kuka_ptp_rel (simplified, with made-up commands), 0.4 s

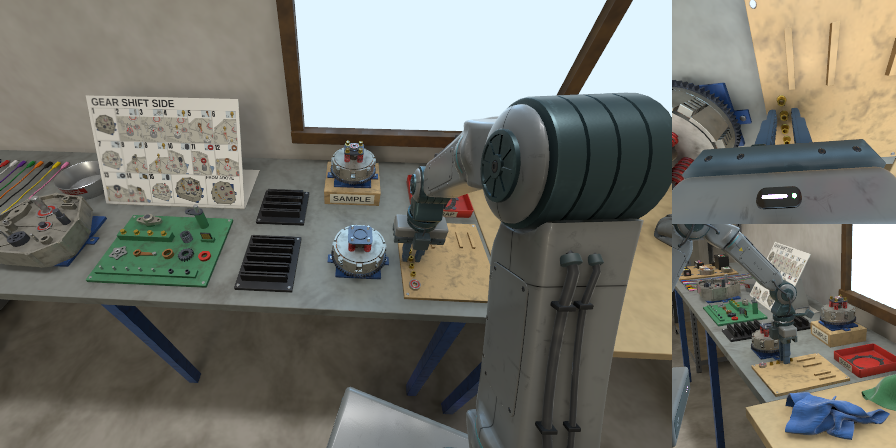R joints -26 26 -6 112 4 42 0, 492 164 23, 0 0 -100, 29 -96 0, 21. Torso joints 425. Base. Head 21 46. Camera -1 178 617, 65 24 -72, 35 -94 0

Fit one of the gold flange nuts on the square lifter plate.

PTP_REL {A1 -0.02, A2 -0.03, A3 -0.01, A4 -0.06, A5 -0.01, A6 0.09, A7 0.03}
GRIP(0.0)
